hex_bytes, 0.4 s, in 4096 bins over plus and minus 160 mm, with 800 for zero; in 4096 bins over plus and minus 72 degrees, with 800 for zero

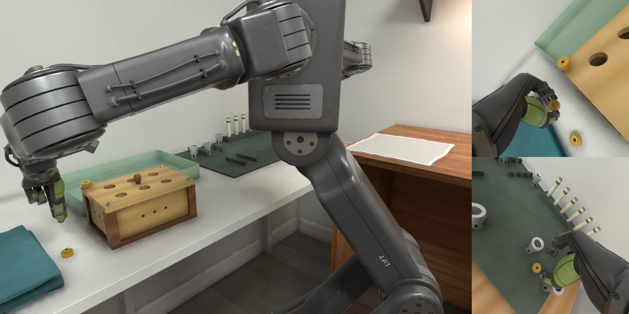R 260 352 1481, 0 100 0, -91 0 42, 35, tips 15 22 124, 24 72 125, 6 72 125, -10 40 66, -21 40 59. L -418 358 714, 2 100 3, 53 1 -85, 16, tips 15 -29 124, 24 -61 125, 7 -59 125, -10 -41 57, -22 -42 52. Base. Camera 1192, -1 31 95, 100 3 0

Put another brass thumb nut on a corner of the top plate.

8007FB7FF800800800A21800800800800800800800800800800800800800800800A8AA92519800800800FAC8008008008008008008008008007F57ED7F27F97F77EC800800800
